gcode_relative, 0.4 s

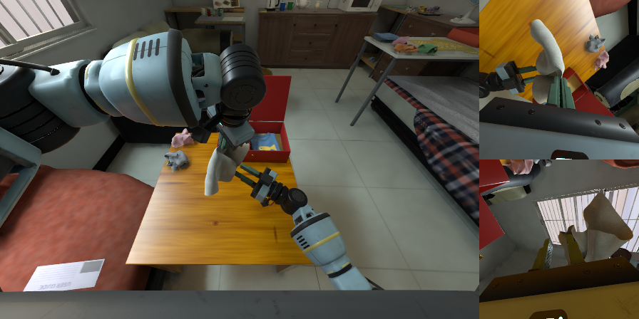R 558 -5 755, 50 85 16, -86 51 0, 29. L 529 42 920, 27 21 -94, 75 57 35, 2. Base. Head 0 50. Camera 216 0 1226, 64 0 -77, 0 -100 0

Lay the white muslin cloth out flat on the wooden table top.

T1 G91 G1 X8.4 Y15.0 Z1.9
T2 G91 G1 X0.0 Y0.0 Z0.0 A0.0 B0.0 C0.0 S3.3
